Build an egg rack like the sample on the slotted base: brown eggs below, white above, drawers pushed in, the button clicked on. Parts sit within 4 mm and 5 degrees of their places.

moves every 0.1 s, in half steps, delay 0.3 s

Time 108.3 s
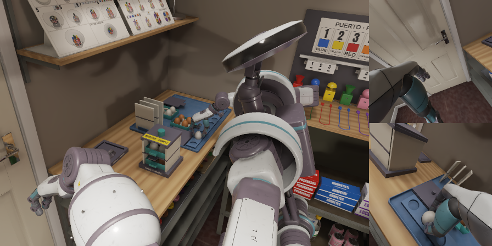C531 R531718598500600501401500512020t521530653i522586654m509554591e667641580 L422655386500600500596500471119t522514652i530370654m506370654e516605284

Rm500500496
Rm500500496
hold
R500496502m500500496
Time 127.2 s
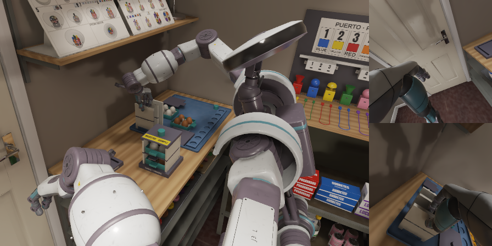C531 R448686615505599510545488588008t522543654i529571655m506572655e534587606 L422655386500600500596500471119t522514652i530370654m506370654e516605284

Rt502521493i500488496m500496497
Rt502521493i500487495m500494497
Ri499486495m500493497
hold
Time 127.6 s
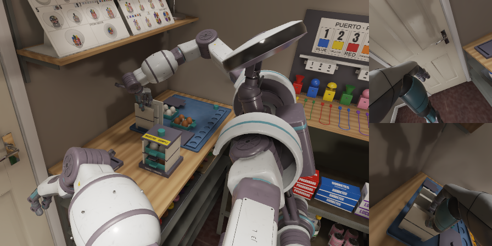C531 R448686615506599510545488588006t522544654i530570655m506570655e534587606 L422655386500600500596500471119t522514652i530370654m506370654e516605284

Rm501493497
hold
hold
R500474500
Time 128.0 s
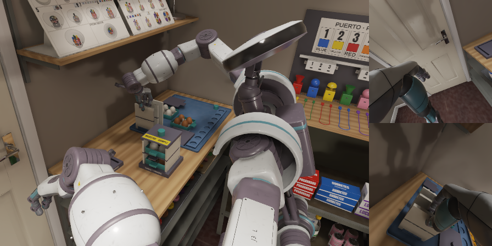C531 R448686615505599510545488588005t521545653i529569655m506570655e534587606 L422655386500600500596500471119t522514652i530370654m506370654e516605284

R499450496500498500500
R492442482502486500500
R485454466503472503500
R481472457505464503500
R482486455505462503500
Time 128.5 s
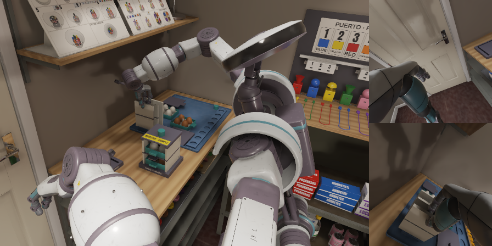C531 R448679613505599511542488590005t521545653i529569655m506570655e536583606 L422654386500600500596500471119t522514652i530370654m506370654e516605284

R483496457503462503500
R481498457503462505500
R483498457503462505500e517502508
R483498457503462505500e517502508
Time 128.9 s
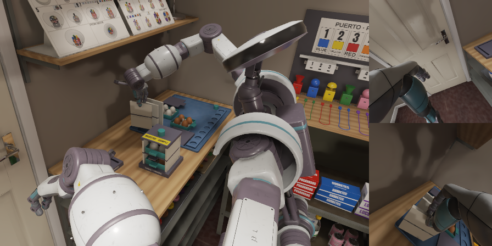C531 R444675605499599515517485597005t521545653i529569655m506570655e538579606 L422655386500600500596500471119t522514652i530370654m506370654e516605284

R483498457503462505500
R481500457503462505500
R483500457503462505500
R483500457503462505500
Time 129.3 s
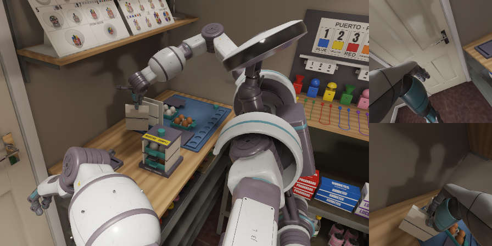C531 R440675596492598517490483598005t521545653i529569655m506570655e540579607 L422655386500600500596500471119t522514652i530370654m506370654e516605284

R483498459503462505500
R483498459503462505500
R483500459503462507500
R483500459503462507500
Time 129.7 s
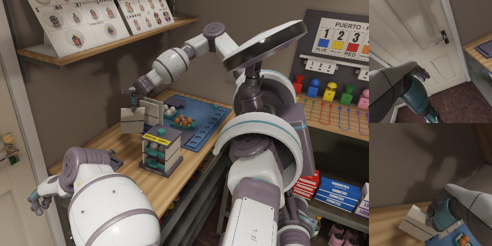C531 R435675587485598516464479591005t521545653i529569655m506570655e542578607 L422655386500600500596500471119t522514652i530370654m506370654e516605284

R485500460503462505500
R483498459503462505500
R483498459503462505500
R482500461503462507500
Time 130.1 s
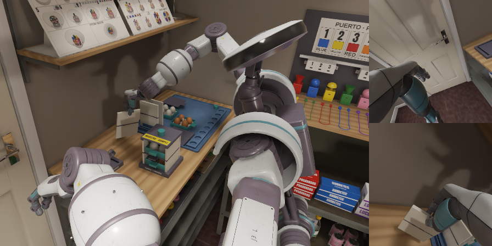C531 R431675578478596514442475577005t521545653i529569655m506570655e545578608 L422655386500600500596500471119t522514652i530370654m506370654e516605284

R482500461503462507500
R482500461503462505500
R482498461503462505500
R482500461503462505500
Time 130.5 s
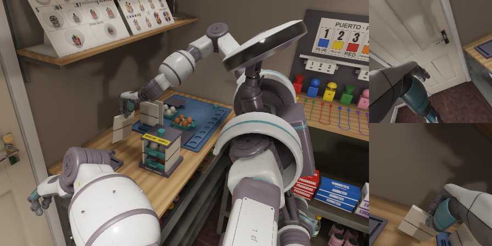C531 R427675569471595510424471558005t521545653i529569655m506570655e547579609 L422655386500600500596500471119t522514652i530370654m506370654e516605284

R483500459503462505500
R482500461503462505500
R480500461503462505500
R480500461501460504500
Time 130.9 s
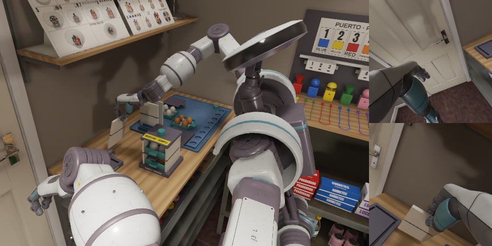C531 R423675561467594505412467534005t521545653i529569655m506570655e548580610 L422655386500600500596500471119t522514652i530370654m506370654e516605284

R480498461501460504500
R480498463503462505500
R480498461503462505500
R480498461503462505500
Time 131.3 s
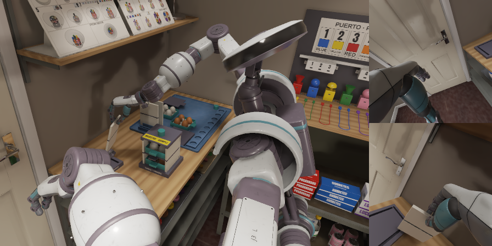C531 R418675551464593497407464504005t521545653i529569655m506570655e547580610 L422655386500600500596500471119t522514652i530370654m506370654e516605284

R480500463501462504500
R478500462501462504500
R478500462503462505500
R478498460503462505500
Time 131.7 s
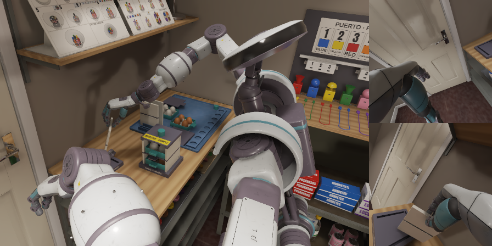C531 R415675543463592491410462481005t521545653i529569655m506570655e543581608 L422655386500600500596500471119t522514652i530370654m506370654e516605284

R480498461503462505500
R480498461503462505500
R480500463503462505500
R478500460503462503500
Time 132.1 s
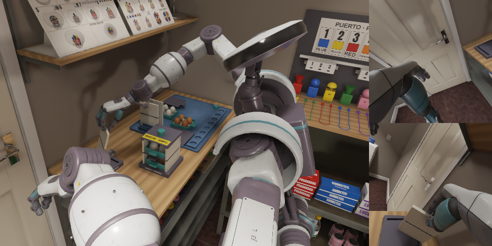C531 R411675534464592483420460456005t521545653i529569655m506570655e537582606 L422655386500600500596500471119t522514652i530370654m506370654e516605284

R478500462503462503500
R478500460503464505500
R481506465501466504500
R484510470502470502500
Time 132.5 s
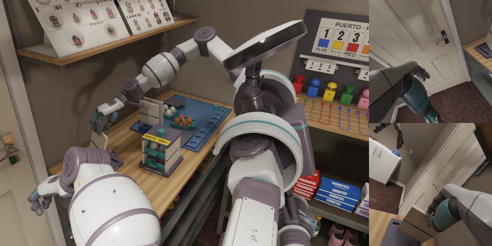C531 R406675525467591477436460434005t521545653i529569655m506570655e528584602 L422655386500600500596500471119t522514652i530370654m506370654e516605284

R488514479502480502500
R492516488502490502500
R499512496500496500500
R500504498
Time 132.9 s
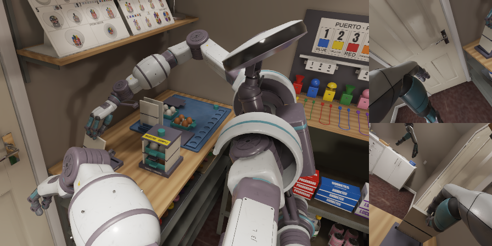C531 R403677519470591472452460422005t521545653i529569655m506570655e520587598 L422655386500600500596500471119t522514652i530370654m506370654e516605284

hold
hold
R496490499e500500500
R494482499e502496500
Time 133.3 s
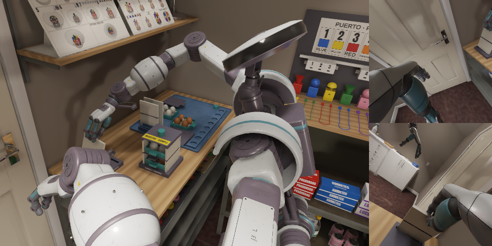C531 R403679518471591471453460421005t521545653i529569655m506570655e519589598 L422655386500600500596500471119t522514652i530370654m506370654e516605284

R495486497502502502500
R498500498
R500504500500500500500
R502506502
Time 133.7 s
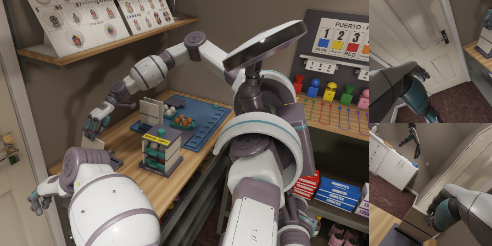C531 R402677518470591472453460421005t521545653i529569655m506570655e519588598 L422655386500600500596500471119t522514652i530370654m506370654e516605284

R502504502
R503502505
R503500507
R505500505
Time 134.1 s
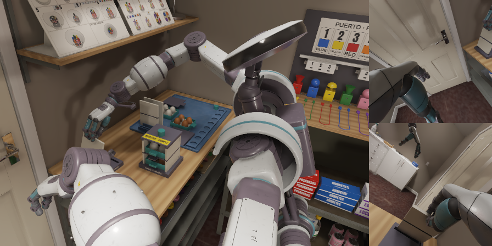C531 R402678518470591472453461421005t521545653i529569655m506570655e519589598 L422655386500600500596500471119t522514652i530370654m506370654e516605284

R502500500502500498500
R499498496505500497500
R491496484512500494500
R486496472517500489500
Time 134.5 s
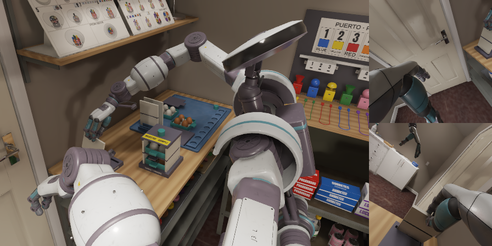C531 R403678519471592472453461421005t521545653i529569655m506570655e519589598 L422655386500600500596500471119t522514652i530370654m506370654e516605284

R483492467519500488500
R486496470517500489500e460456452
R490498473514500491500e478498481
R491500475514500491500e482528496
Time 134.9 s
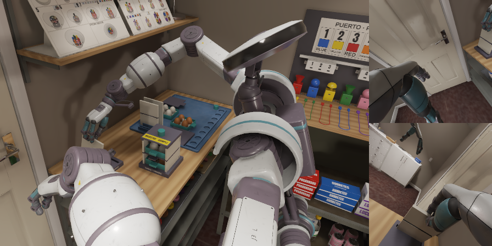C531 R400678515477595481451472417005t521545653i529569655m506570655e511577589 L422655386500600500596500471119t522514652i530370654m506370654e516605284

R490502473514502491500e484536500
R493502476512502494500e487528501
R501502480507502497500e494512501
R505504487502500498500e500508502
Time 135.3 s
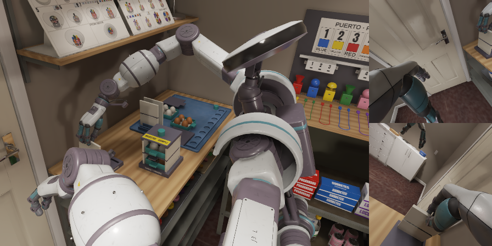C531 R398678509483598491449484415005t521545653i529569655m506570655e507580586 L422655386500600500596500471119t522514652i530370654m506370654e516606284

R503504495498500498500e498514502
R495508503495500495500e493526503
R486508509494500492500e493530503
R484514509494500490500e491538502
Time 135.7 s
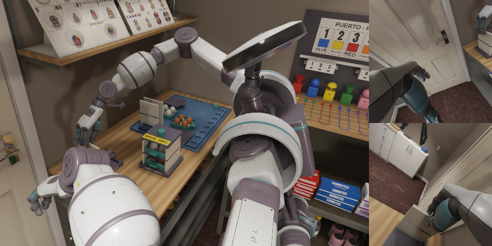C531 R399678506486599494449487415005t521545653i529569655m506570655e506583586 L422655385500600500596500471119t522514652i530370654m506370654e516605284

R482510508495500493500e488538499
R486512507497500495500e490534500
R490512506498500498500e494526501
Re498516502
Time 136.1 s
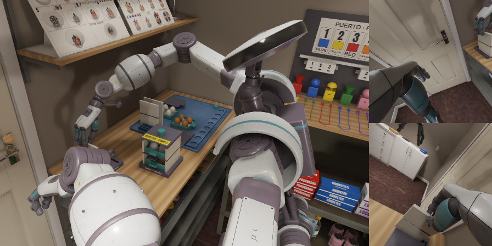C531 R396680508492599490448487416005t521545653i529569655m506570655e504590587 L422654386500600500596500471119t522514652i530370654m506370654e516605284

R500508502500500500500t504519494
hold
hold
R502486498
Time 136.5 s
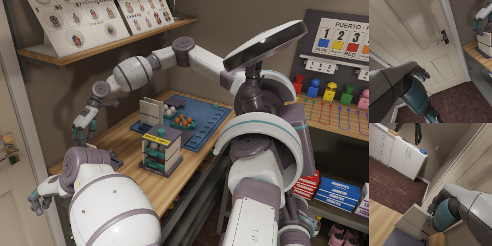C531 R394680509493599489448487416005t521545653i529569655m506570655e503593587 L422654386500600500596500471119t522514652i530370654m506370654e516605284

R504466501500500502500
R512462511497502514500
R523476524492504525500
R534492532489504530500
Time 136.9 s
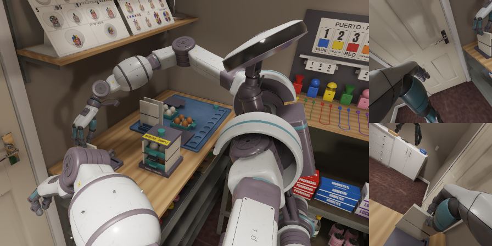C531 R395678509493599489448487416005t522545653i529569655m506570654e504591587 L422655386500600500596500471119t522514652i530370654m506370654e516605284

R533500534489504532500
R528504529489504528500
R522506521490504524500
R515504514494502517500
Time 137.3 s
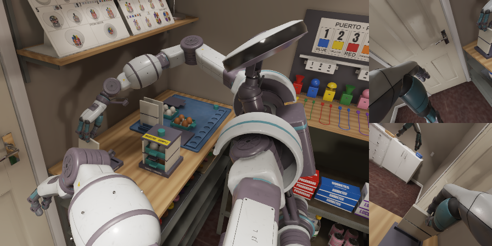C531 R399675514473595483449471419005t522545654i529569655m506569655e518595598 L422654386500600500596500471119t522514652i530370654m506370654e516605284

R512504511495502511500
R507500506
Rt502520493i500485494m500495497
R500498500500500502500
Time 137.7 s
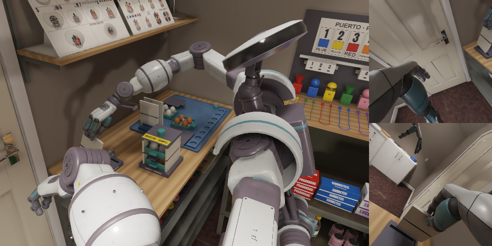C531 R402675518460590480452461421005t522545654i529569655m506570655e527603605 L422655386500600500596500471119t522514652i530370654m506370654e516605284

hold
hold
hold
R500502498495496493500e493506496
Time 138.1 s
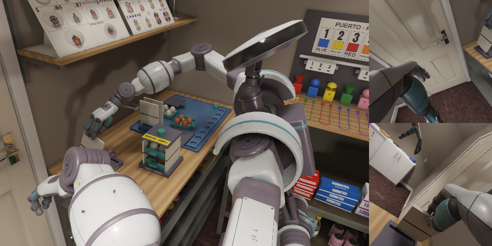C531 R403675518459589480452460422005t522545653i530569655m506570654e528604605 L422655386500600500596500471119t522514652i530370654m506370654e516605284

R499506496492492488500
R498508498e485506493
R498508498e493496496
R500504498e495490497
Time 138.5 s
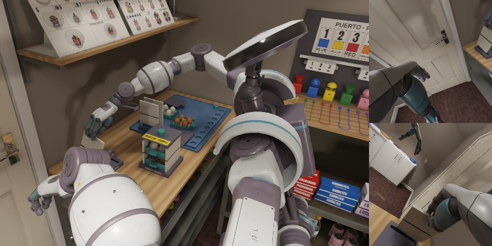C531 R403676517464590476453460421005t522545653i530569655m506570654e527605605 L422654386500600500596500471119t522514652i530370654m506370654e516605284

R502504498e495494497
R503502503500500500500
R503504505
R505502507
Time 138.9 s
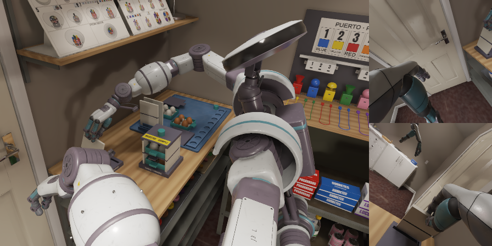C531 R403678517465590475453460421005t522545653i530569655m506570654e525604604 L422655386500600500596500471119t522514652i530370654m506370654e516605284

R503500505
R502498502502500498500
R498500498505500497500
R495498493505500495500
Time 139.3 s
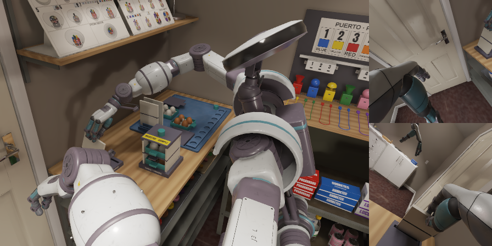C531 R403678518465590475453460421005t522545653i530569655m506570654e526604605 L422655386500600500596500471119t522514652i530370654m506370654e516605284

R494498488507500495500
R494498488507500495500
R495496487507500497500
R494498488507500495500
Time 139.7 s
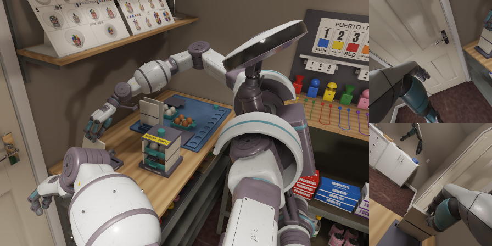C531 R403678517468592479452465420005t522545653i530569655m506570654e523599602 L422655386500600500596500471119t522514652i530370654m506370654e516605284

R494496488509500496500
R494496488507500495500
R494496488507500497500e481480483
R494498490507500495500
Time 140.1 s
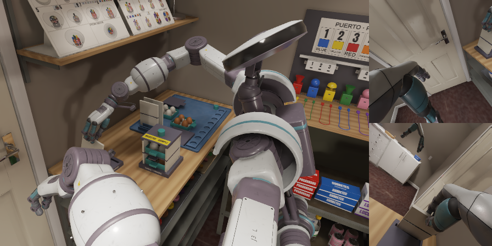C531 R402678515471594483451470418005t522545653i530569655m506570654e519592599 L422655386500600500596500471119t522514652i530370654m506370654e516605284

R494500490507500495500
R492498488507500495500
R494500488507500497500
R495498487507500497500
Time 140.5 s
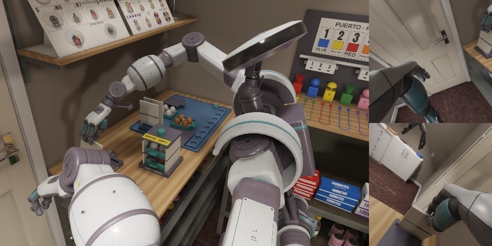C531 R400678513473596488450476417005t522545653i530569655m506570654e515588595 L422654386500600500596500471119t522514652i530370654m506370654e516605284

R496500489507500497500
R496498489507500497500
R496500489505500495500e485488484
R497500487505500497500
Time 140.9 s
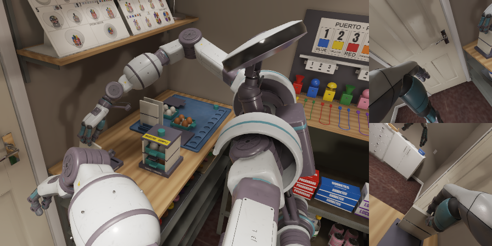C531 R399678510476597492450481416005t522545653i530569655m506570654e511582590 L422655386500600500596500471119t522514652i530370654m506370654e516605284

R496500489505500497500
R500500490505500497500e490494490
R503498488e497500497
R507500489e496506499
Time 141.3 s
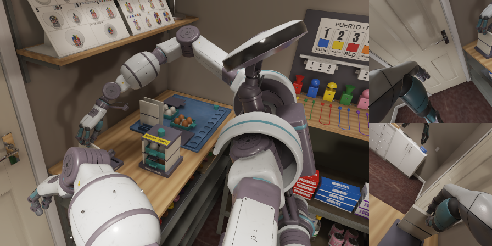C531 R399679508479598496449486415005t522545653i530569655m506570654e507579587 L422655386500600500596500471119t522514652i530370654m506370654e516605284

R502498492500500498500e498506502
R500504498499500496500e497516503
R493502503497500495500e497520503
R493508505495500495500e495522503
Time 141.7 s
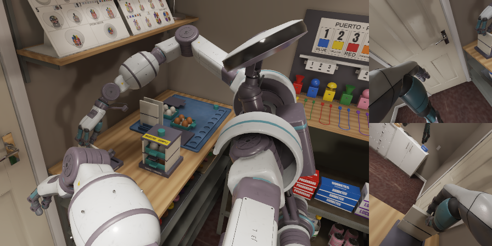C531 R400679506480598497449487415005t522545653i530569655m506570654e507580586 L422655386500600500596500471119t522514652i530370654m506370654e516605284

R488502506495500495500e497520503
R493506505495500495500
R491506504497500495500
R490504506497500495500
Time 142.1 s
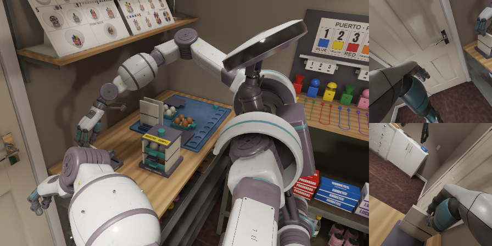C531 R398680507483598495448487415005t522545653i530569655m506570654e506584587 L422655386500600500596500471119t522514652i530370654m506370654e516605284

R490504506
R493506505497500497500
R493504503
R495504503
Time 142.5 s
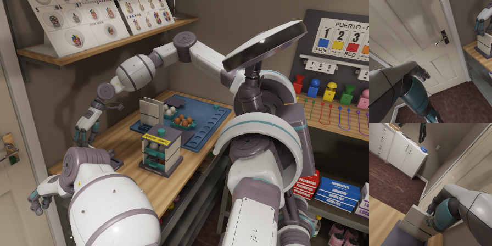C531 R396682508487599493448487416005t522545653i530569655m506570654e505588587 L422655386500600500596500471119t522514652i530370654m506370654e516605284

hold
hold
Rm500495498
hold
